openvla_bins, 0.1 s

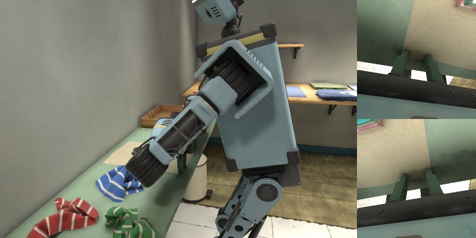R 71 143 1233, 2 95 31, 29 -31 91, 36. L 15 204 1058, 3 94 33, 30 -32 90, 36. Base. Camera 548, -3 -95 -32

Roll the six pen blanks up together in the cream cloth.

128 128 127 129 128 128 60 129 128 129 128 128 128 61 128 128 128
